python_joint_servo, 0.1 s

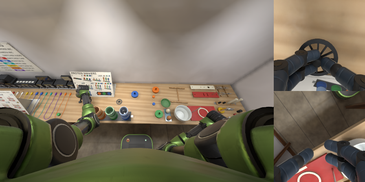R joints 59 -14 125 -33 -88 -126, 193 -518 210, 0 0 -100, 48 88 0, 16, tips 0 -17 145, 12 16 147, -12 16 147. L joints 29 19 65 -38 -66 -108, 512 530 75, 1 0 -100, 0 100 0, 2, tips 0 10 144, 12 -8 146, -12 -10 146. Torso joints 829. Base. Camera 100 1 968, 50 0 -86, 0 -100 0
right.servo_j([1.025, -0.251, 2.183, -0.583, -1.542, -2.196])
right.gripper.move(0.016)
right.move_thumb(0.000, -0.017, 0.145)
right.move_index(0.012, 0.016, 0.147)
right.move_middle(-0.012, 0.016, 0.147)
left.servo_j([0.507, 0.325, 1.127, -0.657, -1.153, -1.893])
left.gripper.move(0.002)
left.move_thumb(0.000, 0.010, 0.144)
left.move_index(0.012, -0.008, 0.146)
left.move_middle(-0.012, -0.010, 0.146)
torso.move(0.829)
base.move(0.000, 0.000, 0.000)

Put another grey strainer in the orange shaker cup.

right.move_thumb(0.000, -0.018, 0.146)
left.servo_j([0.492, 0.228, 1.450, -0.613, -1.341, -2.030])
left.gripper.move(0.000)
left.move_thumb(0.000, 0.002, 0.141)
left.move_index(0.012, -0.001, 0.143)
left.move_middle(-0.012, -0.003, 0.143)
